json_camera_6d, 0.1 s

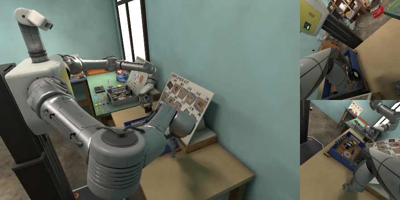R 84 228 794, 11 89 45, -38 -38 84, 41, tips 12 11 134, 17 90 135, 7 47 80, -11 44 71. L -20 36 1189, 24 94 23, 82 -32 48, 29, tips 13 -17 134, 16 -78 135, 7 -47 71, -11 -45 62. Base. Camera 684, -8 -89 -44
{"right": {"position": [0.084, 0.228, 0.794], "rotation": [-0.920, 0.263, -0.289, -0.375, -0.383, 0.844], "gripper": 0.041, "thumb": [0.012, 0.011, 0.134], "index": [0.017, 0.090, 0.135], "middle": [0.007, 0.047, 0.080], "ring": [-0.011, 0.044, 0.071]}, "left": {"position": [-0.020, 0.036, 1.189], "rotation": [-0.526, -0.079, 0.847, 0.817, -0.323, 0.477], "gripper": 0.029, "thumb": [0.013, -0.017, 0.134], "index": [0.016, -0.078, 0.135], "middle": [0.007, -0.047, 0.071], "ring": [-0.011, -0.045, 0.062]}, "base": [0.000, 0.000, 0.000]}

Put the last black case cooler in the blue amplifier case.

{"right": {"position": [0.085, 0.244, 0.758], "rotation": [-0.923, 0.237, -0.303, -0.375, -0.381, 0.845], "gripper": 0.041, "thumb": [0.013, 0.011, 0.134], "index": [0.017, 0.090, 0.135], "middle": [0.007, 0.047, 0.079], "ring": [-0.011, 0.044, 0.071]}, "left": {"position": [-0.002, 0.045, 1.152], "rotation": [-0.785, 0.053, 0.617, 0.545, -0.412, 0.730], "gripper": 0.014, "thumb": [0.015, -0.038, 0.130], "index": [0.019, -0.059, 0.131], "middle": [0.007, -0.047, 0.069], "ring": [-0.011, -0.045, 0.061]}, "base": [0.000, 0.000, 0.000]}
